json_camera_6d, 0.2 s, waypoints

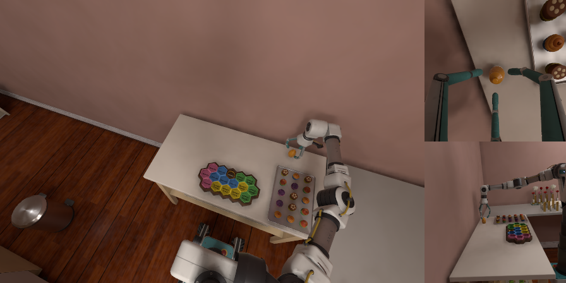R 517 56 1157, 5 42 91, -91 40 -13, 67, tips 0 -39 199, 35 20 199, -35 20 199. Base. Camera 1087, -1 -52 -86
{"arm": {"position": [0.517, 0.056, 1.157], "rotation": [0.416, 0.816, -0.402, -0.908, 0.396, -0.134], "gripper": 0.067, "thumb": [0.000, -0.039, 0.199], "index": [0.035, 0.020, 0.199], "middle": [-0.035, 0.020, 0.199]}, "base": [0.000, 0.000, 0.000]}

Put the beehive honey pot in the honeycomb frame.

{"arm": {"position": [0.516, 0.064, 1.170], "rotation": [0.416, 0.816, -0.402, -0.908, 0.397, -0.134], "gripper": 0.058, "thumb": [0.000, -0.034, 0.199], "index": [0.031, 0.018, 0.199], "middle": [-0.031, 0.017, 0.199]}, "base": [0.000, 0.000, 0.000]}
